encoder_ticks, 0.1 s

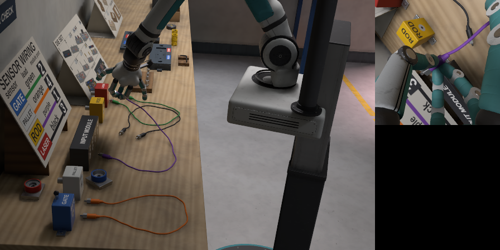R joints -12 27 121 -62 24 -32, 595 25 162, 40 -28 -87, -10 93 -34, 7, tips 0 -11 142, 90 -29 145, 5 10 144, -7 11 144, -89 -29 145. Torso joints 790. Base. Camera -67 1551 902, 23 -86 -46, -96 -29 7
1910,2356,3420,1345,2319,1688,7,0,-11,142,90,-29,145,5,10,144,-7,11,144,-89,-29,145,790,0,0,2048

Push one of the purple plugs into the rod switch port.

1939,2368,3446,1099,2291,1864,0,0,5,131,90,-29,145,-4,-11,128,3,-4,132,-89,-29,145,790,0,0,2048
